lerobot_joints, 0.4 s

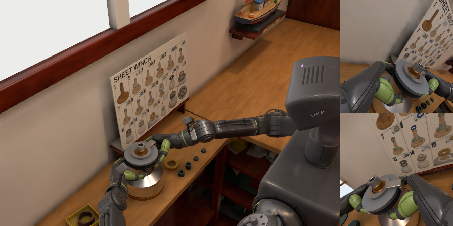R joints 43 36 -57 107 31 -37 100, 536 3 102, 13 87 -47, 99 -16 -3, 65, tips 17 3 124, 22 85 125, 6 82 125, -10 43 56, -22 42 51. L joints 59 48 -75 95 110 -17 33, 536 52 103, -12 -91 -40, -99 11 3, 63, tips 13 -11 124, 23 -90 125, 5 -88 125, -10 -43 55, -22 -42 51. Torso joints 370. Base. Camera -53 669 979, 47 -64 -61, -81 -59 0
{"right_j1.pos": 43.4, "right_j2.pos": 35.9, "right_j3.pos": -57.2, "right_j4.pos": 106.9, "right_j5.pos": 30.7, "right_j6.pos": -37.0, "right_j7.pos": 100.1, "right_grip.pos": 68, "right_thumb_x.pos": 16.7, "right_thumb_y.pos": 2.9, "right_thumb_z.pos": 124.5, "right_index_x.pos": 22.0, "right_index_y.pos": 84.7, "right_index_z.pos": 125.4, "right_middle_x.pos": 6.0, "right_middle_y.pos": 81.8, "right_middle_z.pos": 125.5, "right_ring_x.pos": -10.4, "right_ring_y.pos": 42.8, "right_ring_z.pos": 56.1, "right_little_x.pos": -22.0, "right_little_y.pos": 41.8, "right_little_z.pos": 51.2, "left_j1.pos": 58.9, "left_j2.pos": 48.0, "left_j3.pos": -75.5, "left_j4.pos": 95.1, "left_j5.pos": 109.8, "left_j6.pos": -16.8, "left_j7.pos": 33.0, "left_grip.pos": 65, "left_thumb_x.pos": 12.8, "left_thumb_y.pos": -11.4, "left_thumb_z.pos": 124.2, "left_index_x.pos": 23.5, "left_index_y.pos": -90.3, "left_index_z.pos": 125.3, "left_middle_x.pos": 5.3, "left_middle_y.pos": -87.9, "left_middle_z.pos": 125.2, "left_ring_x.pos": -10.1, "left_ring_y.pos": -43.2, "left_ring_z.pos": 55.5, "left_little_x.pos": -22.0, "left_little_y.pos": -41.9, "left_little_z.pos": 50.6, "t1.pos": 370.3, "forward.pos": 0.0, "left.pos": 0.0, "turn_left.pos": 0.0}

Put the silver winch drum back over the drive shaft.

{"right_j1.pos": 43.4, "right_j2.pos": 36.1, "right_j3.pos": -57.3, "right_j4.pos": 106.9, "right_j5.pos": 30.6, "right_j6.pos": -36.6, "right_j7.pos": 99.8, "right_grip.pos": 52, "right_thumb_x.pos": 21.9, "right_thumb_y.pos": 34.6, "right_thumb_z.pos": 121.6, "right_index_x.pos": 21.6, "right_index_y.pos": 74.2, "right_index_z.pos": 124.9, "right_middle_x.pos": 4.9, "right_middle_y.pos": 69.6, "right_middle_z.pos": 123.0, "right_ring_x.pos": -10.6, "right_ring_y.pos": 43.1, "right_ring_z.pos": 56.0, "right_little_x.pos": -21.6, "right_little_y.pos": 41.8, "right_little_z.pos": 51.2, "left_j1.pos": 59.0, "left_j2.pos": 47.8, "left_j3.pos": -75.5, "left_j4.pos": 94.8, "left_j5.pos": 109.8, "left_j6.pos": -16.8, "left_j7.pos": 33.1, "left_grip.pos": 49, "left_thumb_x.pos": 16.3, "left_thumb_y.pos": -39.0, "left_thumb_z.pos": 119.4, "left_index_x.pos": 22.5, "left_index_y.pos": -70.8, "left_index_z.pos": 124.4, "left_middle_x.pos": 6.1, "left_middle_y.pos": -72.2, "left_middle_z.pos": 122.9, "left_ring_x.pos": -10.2, "left_ring_y.pos": -43.5, "left_ring_z.pos": 55.4, "left_little_x.pos": -21.6, "left_little_y.pos": -41.9, "left_little_z.pos": 50.5, "t1.pos": 370.2, "forward.pos": 0.0, "left.pos": -0.2, "turn_left.pos": 0.0}
